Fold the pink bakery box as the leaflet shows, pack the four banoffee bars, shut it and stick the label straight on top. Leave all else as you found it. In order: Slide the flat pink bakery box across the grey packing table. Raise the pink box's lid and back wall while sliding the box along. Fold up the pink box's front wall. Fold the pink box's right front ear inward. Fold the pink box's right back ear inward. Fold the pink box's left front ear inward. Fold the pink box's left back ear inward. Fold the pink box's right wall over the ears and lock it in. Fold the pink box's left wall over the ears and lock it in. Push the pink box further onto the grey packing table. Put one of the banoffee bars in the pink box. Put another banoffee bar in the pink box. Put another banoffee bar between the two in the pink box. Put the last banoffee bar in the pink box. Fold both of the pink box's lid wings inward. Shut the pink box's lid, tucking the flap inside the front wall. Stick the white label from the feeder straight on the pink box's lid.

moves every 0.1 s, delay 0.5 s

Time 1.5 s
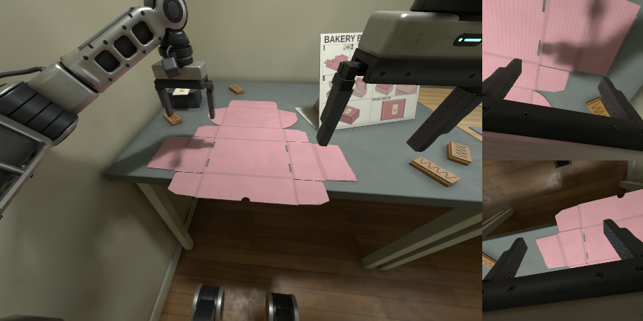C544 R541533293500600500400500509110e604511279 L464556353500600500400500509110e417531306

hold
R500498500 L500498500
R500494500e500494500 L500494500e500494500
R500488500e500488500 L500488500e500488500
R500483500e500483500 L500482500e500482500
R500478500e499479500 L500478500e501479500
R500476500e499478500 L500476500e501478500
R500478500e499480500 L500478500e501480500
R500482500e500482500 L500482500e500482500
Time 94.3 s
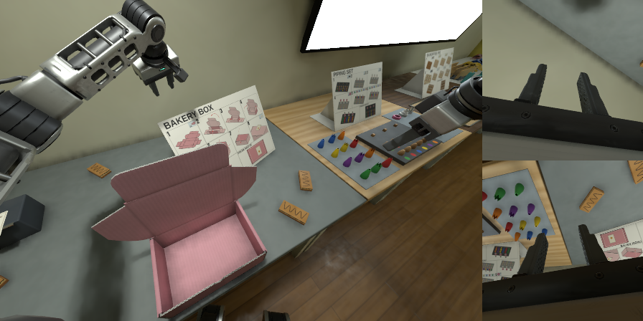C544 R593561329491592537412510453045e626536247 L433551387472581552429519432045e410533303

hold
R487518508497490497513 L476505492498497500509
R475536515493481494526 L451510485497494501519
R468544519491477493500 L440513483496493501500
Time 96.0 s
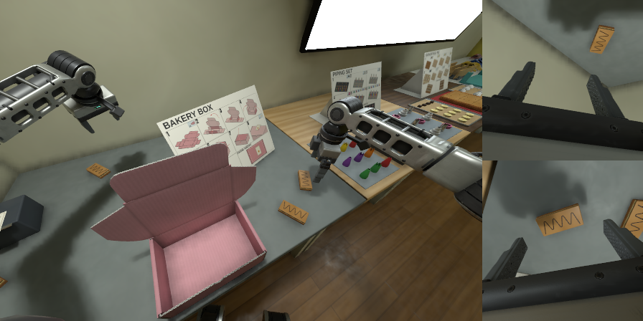C544 R561607349500600500482500402110e595552285 L375581368459586531448506415075e384542280

L479526493
L494509498
L500500500
hold
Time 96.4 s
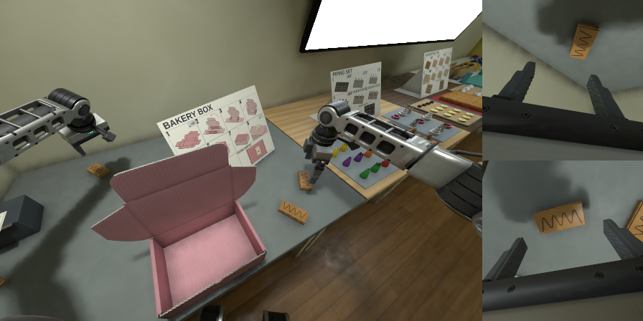C544 R561607349500600500483500402110e595552286 L360598363457587525453502412075e383547277

hold
hold
R500500499 L501499499
hold
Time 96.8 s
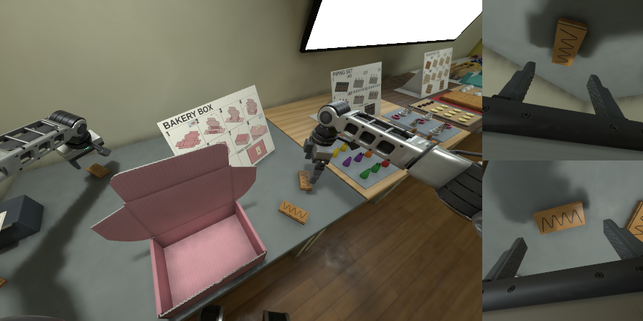C544 R561607349500600500483500402110e595552286 L352608361455587522456500410075e384549277

hold
L500500500
hold
hold
R501514502500499500500 L500514500
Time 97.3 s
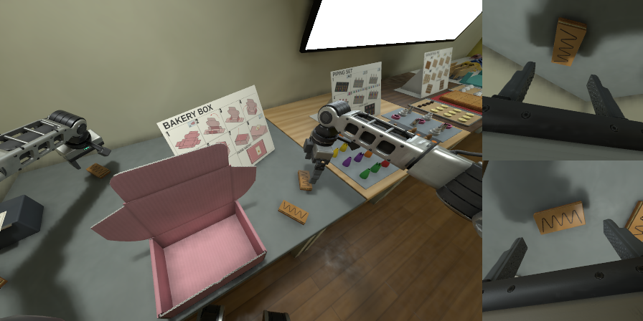C544 R561607349500600500482500402110e595552285 L352607360455587522456500410075e384549277

R502528503500498500500 L499528501
R502532503500498500500 L497531502
R501528502 L495526503500499500500
R500523501500499500500 L494520503
R501519500e497504499 L494516504
R501511500 L495509502
R500503500501500500470 L498503501500500500460
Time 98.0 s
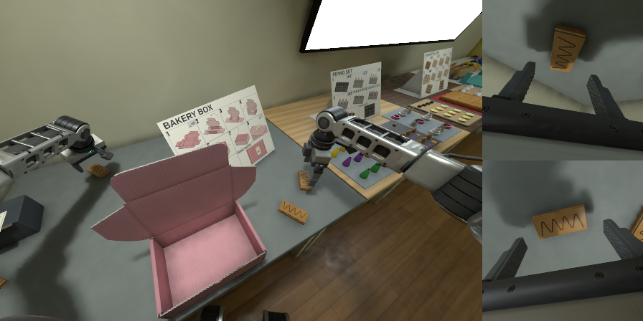C544 R561615349500600499484500401110e593556285 L352615361455587522456500410075e386552279

L499500500500500500460
L500500500500500500470
hold
R500498500 L500496500
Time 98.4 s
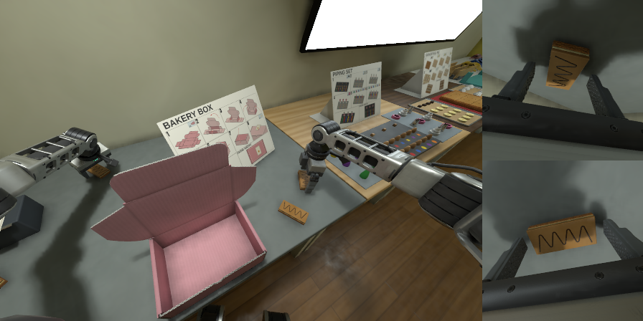C544 R562625350500600499485499401110e591558285 L350623362455587522457500410075e391556283

R500485500 L501480500e491489495
R500471501 L504462499500500501490e484481490
R500463500 L519458493498500505500
R500463500 L536464488495500510500
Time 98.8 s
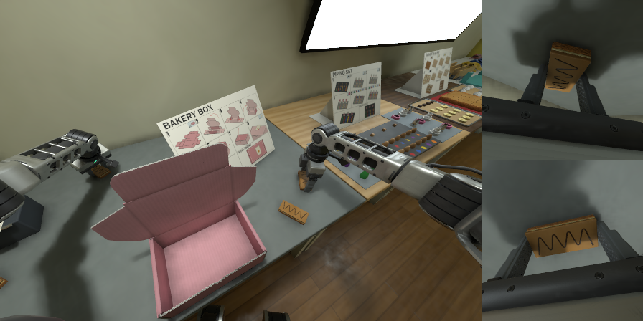C544 R561625350500600500485500401089e591559285 L349624362455587522457500410041e391556283

R500459500 L548468484493500514500
R500454500 L552470483493499516500
R500466500 L537480488495499511500
R500487500 L515492495
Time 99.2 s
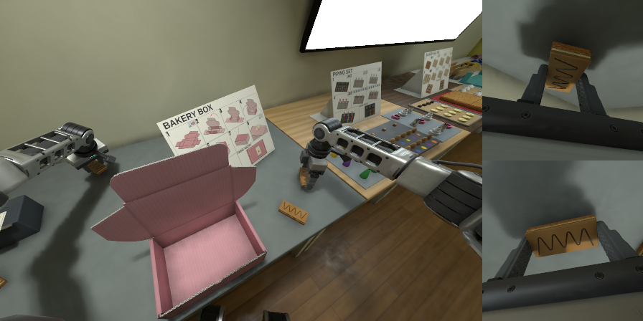C544 R561617350500600500485500401089e594555285 L351613361454586521457499410041e386550279

hold
L500500501500500500500
hold
B495500502
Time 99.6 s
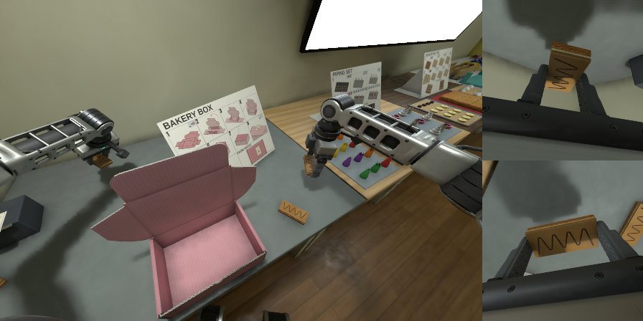C544 R561597350500600501485501401089e596548287 L372599355437576514458482411041e385548279

B483500505
B469500508
B457500511
B448499514
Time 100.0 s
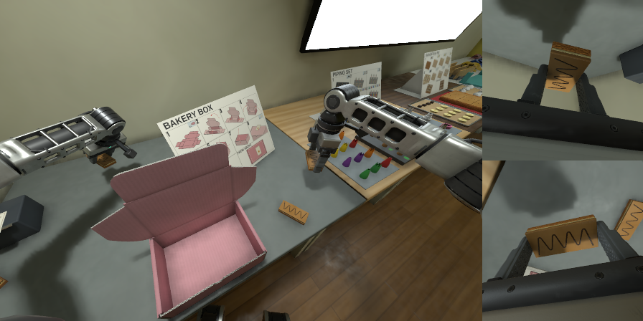C544 R562597350500600500485500401089e596548287 L372599354436576513459481411041e385548279

B441499515
B439499516
B440499516
B444499515
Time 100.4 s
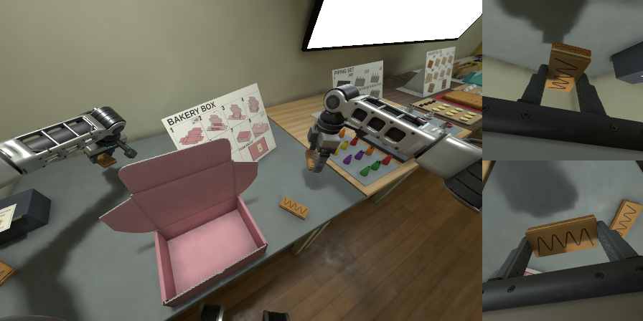C544 R561597350500600500485500401089e595548284 L372599354436576513459481411041e385548276

B452499513
B463500510
B475500507
B489500503
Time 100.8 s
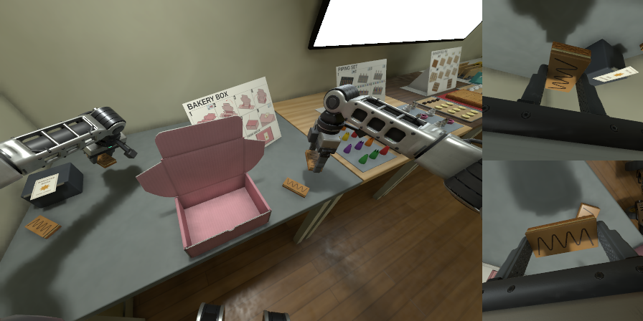C544 R562597350500600500485500401089e596548287 L372599355436576513459481411041e385548279

hold
L501501501
hold
hold
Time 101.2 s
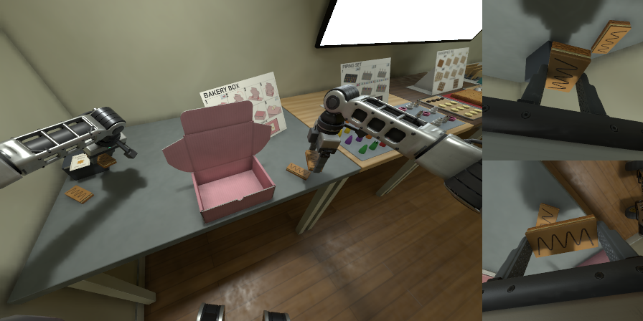C544 R562597350500600501485501401089e596548287 L372599355436576513459481411041e385548279

hold
hold
L523491488500500499500
L547481475500500498500
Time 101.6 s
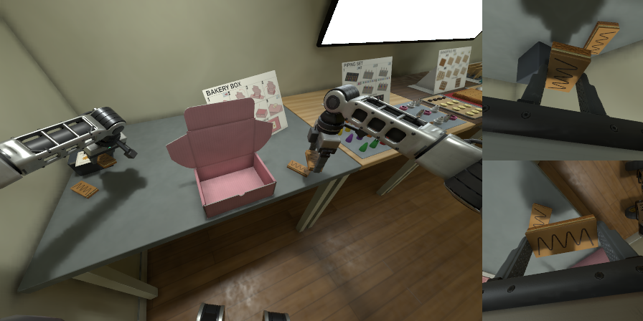C544 R562597350500600500485500401089e596548286 L372599354436576513459481411041e385548279

L556476470501499498500
L554478471500499497500
L549481474500499497500e505500507
L545483476e505490511
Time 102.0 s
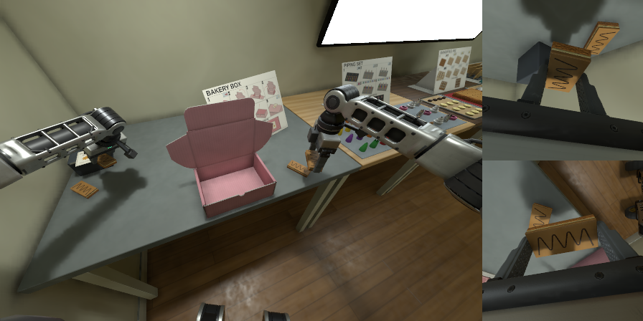C544 R561597350500600500485500401089e596548286 L373599354436576513459481411041e385548278

L543483477500500498500e504471515
L544482477500500497500e508461519
L546482475499499497500e512458521
Re500500500 L551484474499501497500e520463524
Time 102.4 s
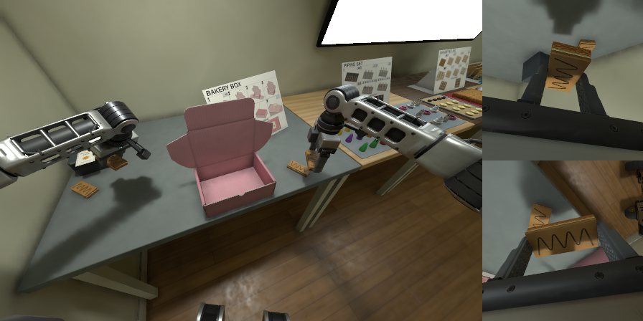C544 R561597350500600500485500401089e596548287 L397589342439578514458484411041e385548279

L557487475500504497500e526471526
L562495480500509496500e536472529
L564505487500515496500e543470529
L565515492501519495500e548469526
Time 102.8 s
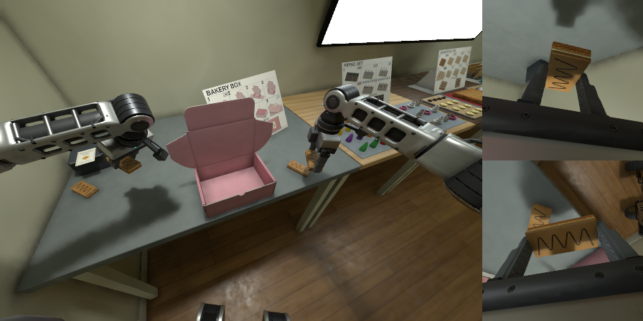C544 R561597350500600500485500401089e596548287 L416582332442580515458486410041e388534286

L565521495501522495500e550481524
L565523497500524495500e547498521
L566523497500524494500e544511518
L566523497501524494500e546513514
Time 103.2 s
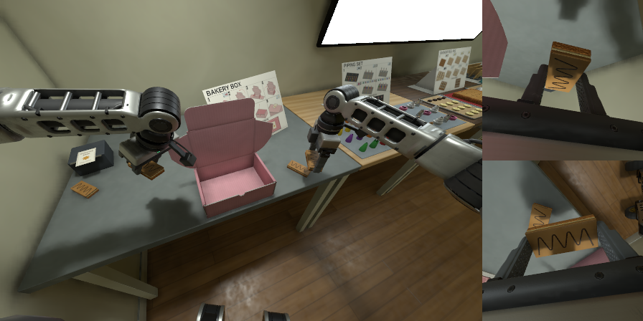C544 R562597350500600500485500401089e596548287 L441578323447582521448488415041e402521298

L563523499501524495500
L540521516501518496500
L513520535500510497500e496517501
L496529536500504498500e489520500
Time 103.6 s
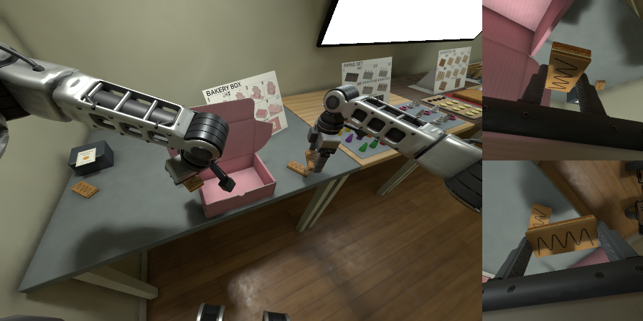C544 R561598350500600500485500401089e596548286 L472588321465586538420494440041e423518308

L492540527
L493547518
L495548512
L497539507e504522499
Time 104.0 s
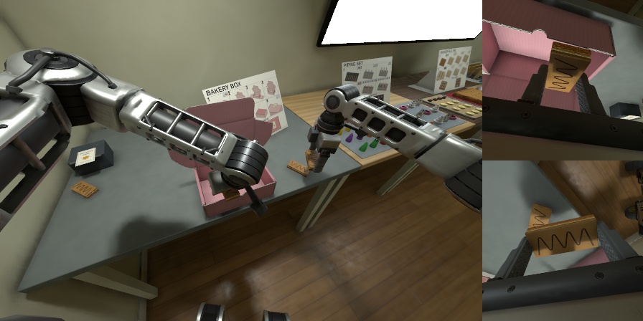C544 R561597350500600500485500401089e595548287 L489596326479586546408499461041e432524310

L499526502e506512500
L500513500e503506500
L500504500500501500510
L499501500500500500509
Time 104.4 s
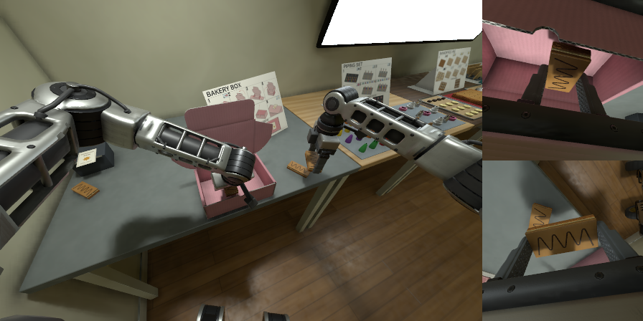C544 R561598350500600500485500401089e596548286 L487614336481587546407500463041e432537310

L500500500500500500500
L500500500
L500498500
L500488499
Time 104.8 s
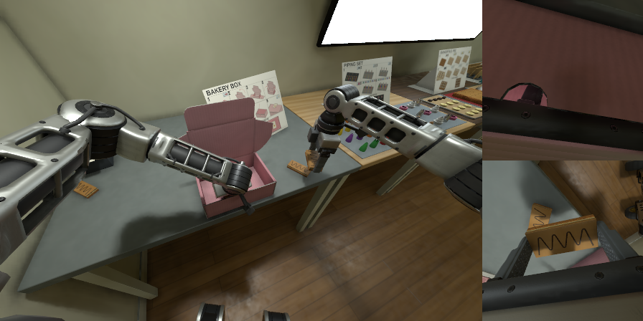C544 R561597350500600500485500401089e596548287 L486623337482587547407500463041e434540310

L501476498
L502465496
L503460493e496475501
L502473494
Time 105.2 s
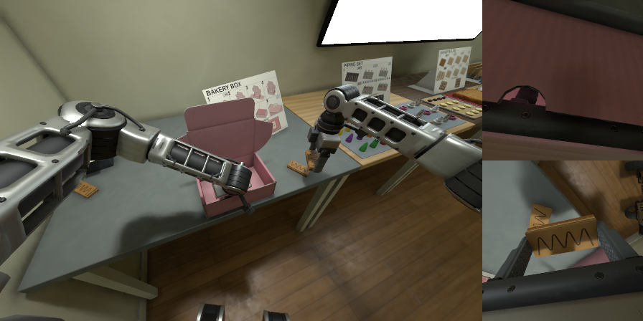C544 R562597350500600500485500401089e596548287 L486623337482587547407500463050e433540310

L501490498
hold
hold
hold
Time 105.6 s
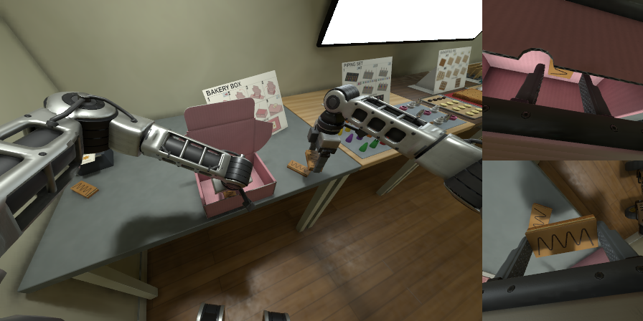C544 R562597350500600500485500401089e596548287 L487609336482587547407500463050e431531310

hold
hold
L500501500
hold
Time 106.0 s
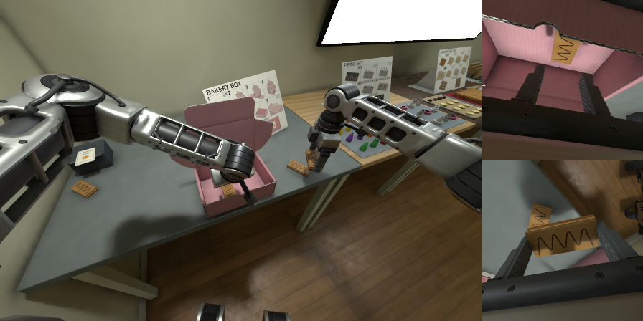C544 R561597350500600500485500401089e596548287 L487606335482587547407500463050e431529310

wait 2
R476499492500493500500 L503483492
R453499484500485500500 L507468481
R443498479500482500500 L512471467
R444498480499482500500 L511483459499501501528e513491502
R444499481499482500500 L486493465492508502500e484490497
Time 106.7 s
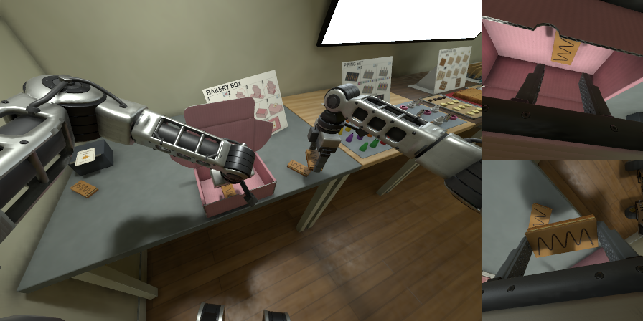C544 R561597350500600500486500401089e596548286 L487606335481587546407500463050e431530310

R444499481500483500500 L456500476485516503540
R444499485500483500500 L440504483482519503518
R448502493500485500500 L439504488483519503515
R462507514500491501500 L440504498485517502500
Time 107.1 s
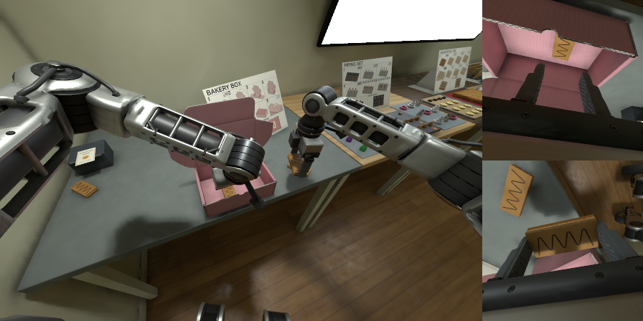C544 R536597341500600500513500401089e588550290 L491595320482587546406499466071e434525311

R476516530 L441506508487514500500
R488530526 L442507518489512499500e452501456
R496542513501500500500e485514498 L444508523490511498500e465503460
R500545505e492516496 L445507524491511498500e473506468
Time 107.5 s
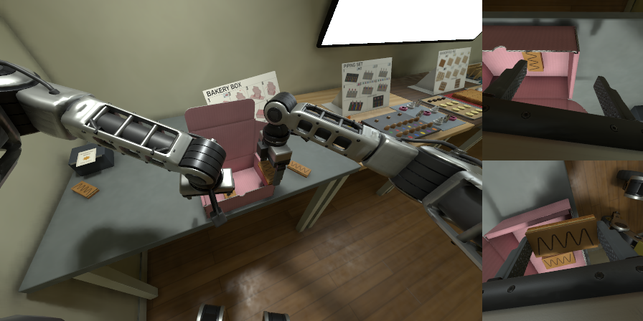C544 R513598337500600500536500407089e574551296 L466597314489596527401490494110e407523302

R500541502e493515495 L445508524491511498500e482505476
R501533501 L444508525491511498500e489505484
R501521501 L444508525491511498500e494504491
R500510500 L445508524492511498500e499504499
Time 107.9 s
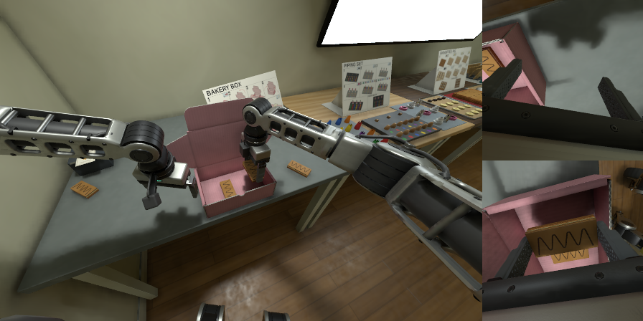C544 R509611346500600500537500407089e562554297 L441600322495599512401493513110e385523283

R500504500500500500511 L445508524492511498500e505505509
L444507525491511498500e510504515
R501497500 L444507524492510498500e514508522
R501481500 L442506520494509499500e515508520
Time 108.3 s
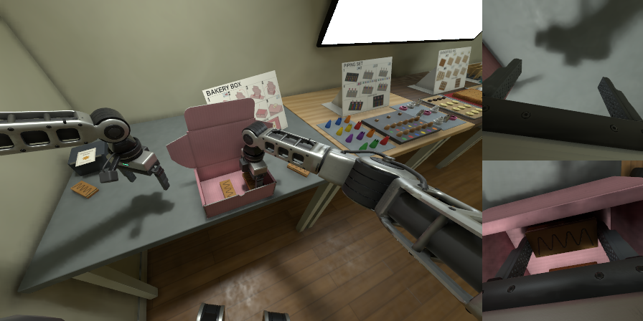C544 R509624346500600500537500407089e559559296 L417603332500600499404500529110e380526275

R500464499 L440506513497507500500
R500451498 L439504501502504501500
R503447493 L440502491507500502500
R510455476 L440500484510497503500
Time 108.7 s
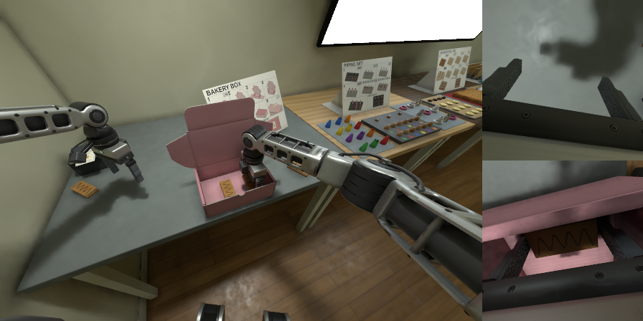C544 R509623346500600500537500407100e560559295 L395606341503599487409508541110e384528281

R518470462499499500503 L446500481511496503500
R533490483499494500500 L466500487508498502500
R546505516499488500500 L488499495
R553514535499484500500 L500500501
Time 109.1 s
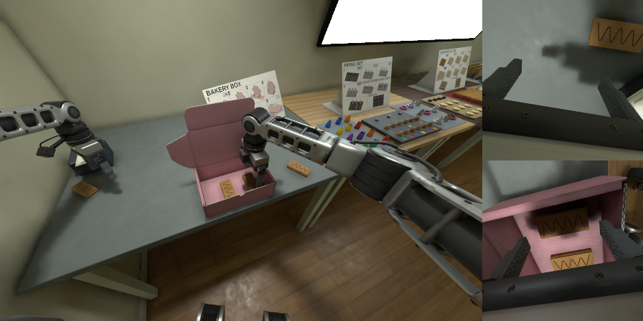C544 R510602343500600501537501407100e564552298 L366608342502600491412506546110e384532281

R554515538499483500504
R553513537500484500500
R552513537501484500503
R550513536501484500500
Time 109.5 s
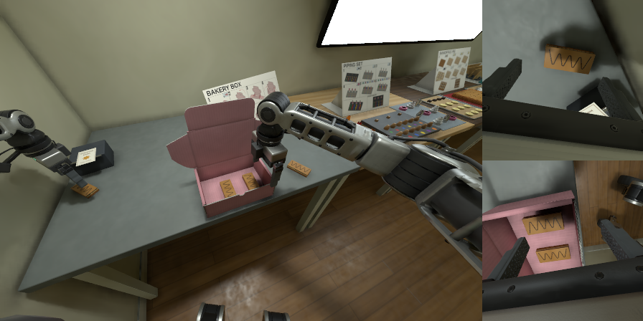C544 R523598340500600500545500411103e579551295 L354608337500600500410500544110e378532272

R547512534500485499500
R534509525501489499500
R516504512
hold
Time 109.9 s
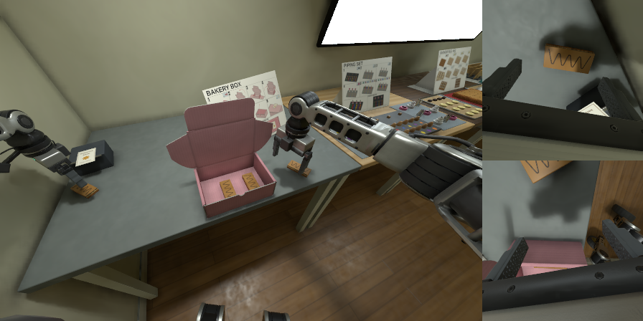C544 R548605358499600500568500427110e582549294 L354608337500600500410500544110e378532272

hold
hold
hold
R500515500 L503514499500498500500
